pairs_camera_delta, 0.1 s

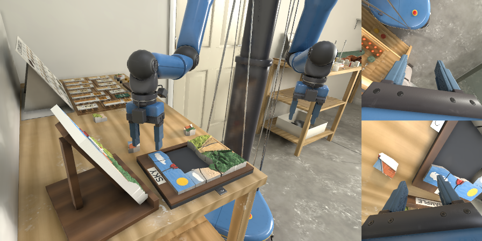R -98 65 659, 0 93 36, 95 12 -30, 63. L 431 -10 802, -5 89 44, 91 22 -35, 60. Base. Camera 416, 5 -90 -44

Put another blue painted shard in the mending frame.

R: position x=-25 y=-11 z=+23 rotation rx=+2.1 ry=+21.2 rz=+9.9 | L: position x=+0 y=+0 z=+0 | base forward=+0 left=+0 turn_left=+0.0
